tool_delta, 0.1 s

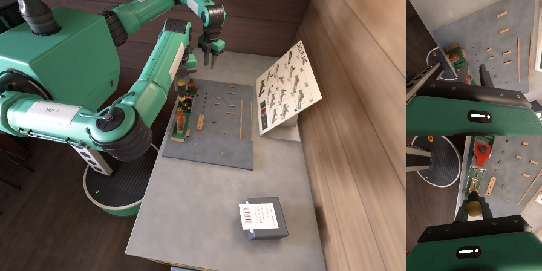R -66 495 601, 0 100 0, 96 0 28, 28. L 53 522 800, 0 100 0, 78 0 -62, 27. Base. Camera 716, 3 81 59, 100 -4 0

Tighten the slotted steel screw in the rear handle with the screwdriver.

R499499501500500520472 L500500500 B500500500
